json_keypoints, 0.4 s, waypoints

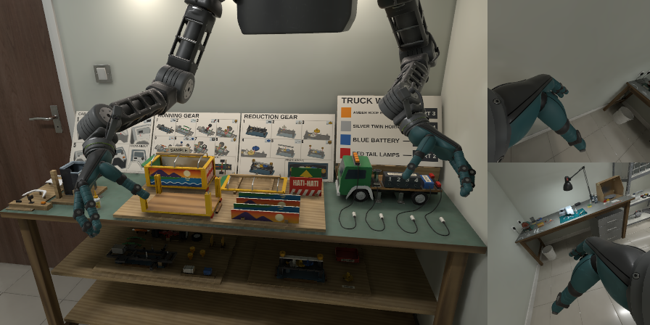R 641 -166 320, 7 76 -65, 98 -19 -11, 96, tips 15 -12 123, 21 106 124, 4 106 125, -13 107 122. L 323 398 325, 74 -8 -67, 0 -99 12, 96, tips 15 12 123, 21 -106 124, 4 -106 125, -13 -107 122. Base. Camera 1106 294 642, -86 -37 -36, -38 92 -3
{"right": {"points": [632.1, -257.1, 397.8, 584.3, -154.8, 327.0, 697.4, -176.9, 313.7], "thumb": [14.9, -12.0, 123.1], "index": [21.1, 105.7, 124.2], "middle": [3.9, 106.3, 125.3], "ring": [-12.5, 106.7, 121.6]}, "left": {"points": [234.5, 408.1, 406.1, 322.5, 340.5, 332.3, 323.0, 455.7, 318.6], "thumb": [15.0, 12.0, 123.1], "index": [21.1, -105.7, 124.2], "middle": [4.0, -106.2, 125.3], "ring": [-12.6, -106.9, 121.5]}, "base": [0.0, 0.0, 0.000]}

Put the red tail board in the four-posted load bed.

{"right": {"points": [632.4, -257.2, 397.9, 584.5, -155.0, 327.0, 697.6, -177.0, 313.8]}, "left": {"points": [234.4, 408.0, 406.1, 322.4, 340.2, 332.4, 323.0, 455.4, 318.6]}, "base": [-5.1, 19.4, -0.111]}
